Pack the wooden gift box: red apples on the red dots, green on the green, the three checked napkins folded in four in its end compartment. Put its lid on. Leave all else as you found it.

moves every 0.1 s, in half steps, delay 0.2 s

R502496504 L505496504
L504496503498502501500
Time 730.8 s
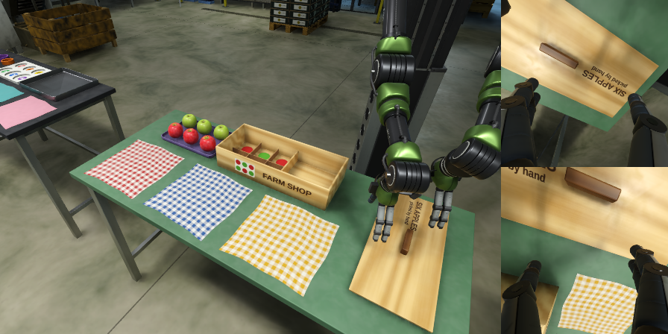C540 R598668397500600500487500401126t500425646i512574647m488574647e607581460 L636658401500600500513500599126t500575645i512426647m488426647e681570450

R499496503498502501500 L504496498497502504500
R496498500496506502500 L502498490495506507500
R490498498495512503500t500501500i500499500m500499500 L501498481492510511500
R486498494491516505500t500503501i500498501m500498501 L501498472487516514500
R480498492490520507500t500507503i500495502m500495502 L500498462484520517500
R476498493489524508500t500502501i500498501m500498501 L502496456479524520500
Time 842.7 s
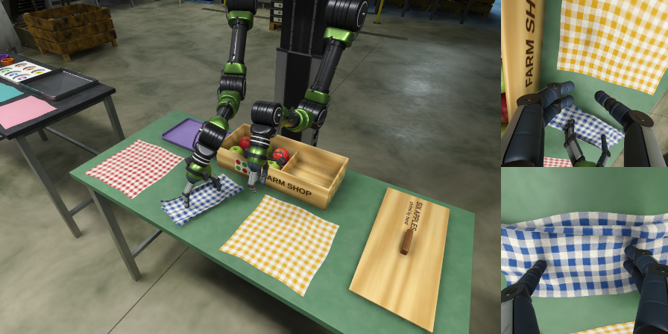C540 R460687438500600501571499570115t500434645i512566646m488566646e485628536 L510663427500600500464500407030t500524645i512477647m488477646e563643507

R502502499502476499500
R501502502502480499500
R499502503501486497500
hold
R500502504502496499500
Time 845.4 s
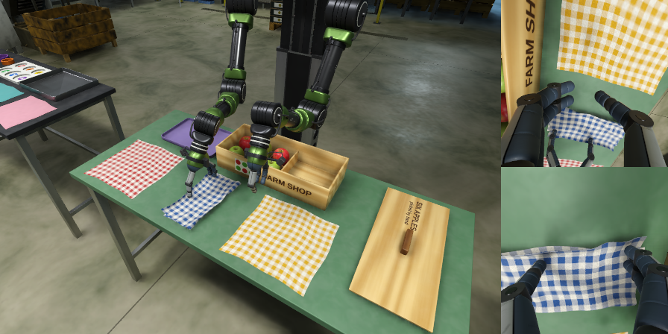C540 R457686453500600501552499585115t500433646i512566647m488566646e484640552 L509663427500600500464500407030t500524645i512477647m488477646e563643507

R478498523i500499500m500498500
R477496521t500501500m500499500
R478492518t500504500i500497500m500497500
R480482509t500506501i500495501m500495501
R482470500t500502500i500497500m500496500
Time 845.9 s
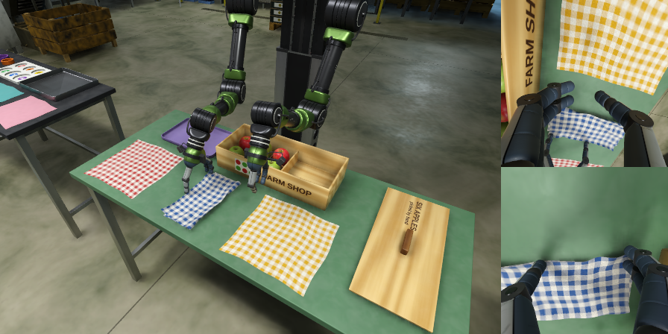C540 R453686458500600502552499585114t500433646i512565647m488565646e483642556 L509663427500600500464500407030t500524645i512477647m488477646e563643507

R485462492t500503501i500497501m500496501
R488460490t500511501i500491501m500491501
R491466491t500501500i500499500m500499500
R494474494t500508501i500493501m500493501
R495484496t500497499i500502499m500502499
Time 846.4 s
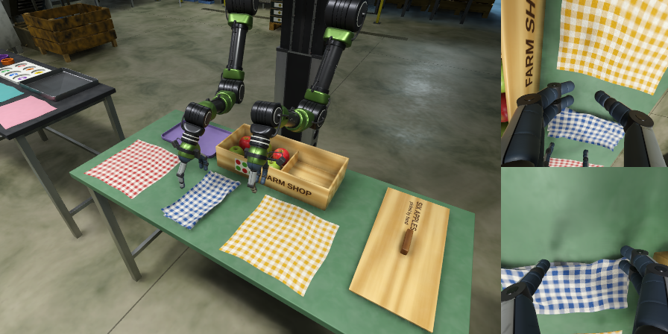C540 R449680458500600501552499585101t500441647i512559647m488558647e482641554 L509663427500600500464500407030t500524645i512477647m488477646e563643507

Rt500506500i500496500m500495500
Rt500496498i500503499m500503499
Rt500497499
hold
Rt500504500i500497500m500496500 L499500503t500504500i500496499m500496500
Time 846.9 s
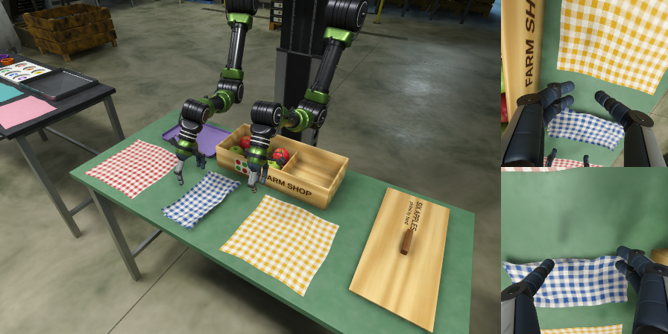C540 R448677457500600502552499585092t500445646i512555647m488554647e481640553 L509663427500600500464500407030t500524645i512477647m488477646e563643507

R504500498t500511500i500489500m500488500 L496500502t500507500i500493499m500493500
R503502494t500511500i500489500m500488500 L490504503i500494500
R505502488t500511500i500489500m500488500 L480508504500502500500
R503502485t500511500i500489500m500488500 L469512505499504498500
R505502484t500511500i500488500m500488500 L458518506500506500500
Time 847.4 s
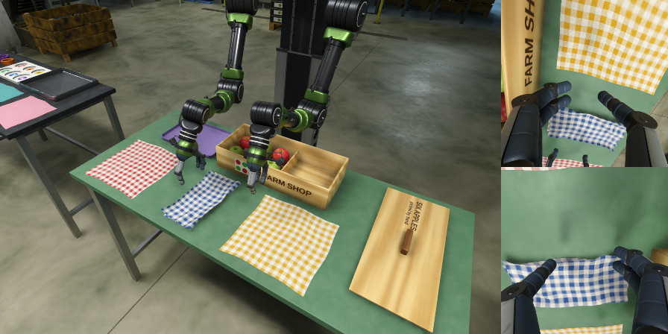C540 R448677457500600502552498585081t500451646i512549647m488547647e481639552 L509663427500600500464500407041t500530645i512472646m488472646e563643507

R505504484t500512500i500488500m500489500 L449522507500508500500
R505504484t500505500i500495500m500495500 L444524509500508500500
R505504484499502498500t500505500i500495500m500496500 L441524509500508500500
R505502484t500504499i500497499 L441526509500508500500
R503502485t500510497i500492498m500492498 L441526509500508500500
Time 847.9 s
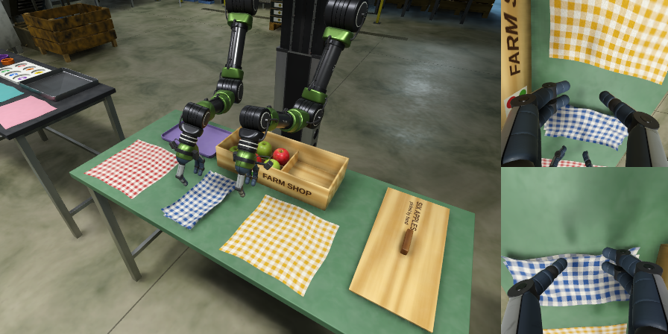C540 R449678453500600502552498585050t500466646i512534647m488532647e481638549 L499668428501600500459500409043t500531645i512471647m488470646e559641506

R503504485t500503499i500498499m500498499 L439526509500508500500
R504504486t500498501i500500501m500501501 L441526509500508500500
R506504486m500503501 L441526509500508500500
R505502484 L441526509500508500500
R505504484 L441526509500508500500
